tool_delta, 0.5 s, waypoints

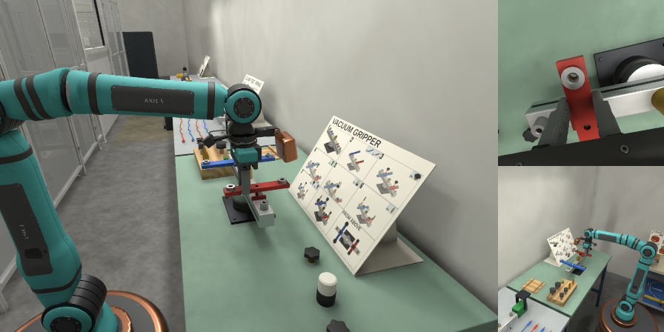R -20 370 688, 0 100 0, -25 0 97, 29. Camera 513, -1 41 91, 100 2 0

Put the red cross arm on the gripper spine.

R500500514500500500471
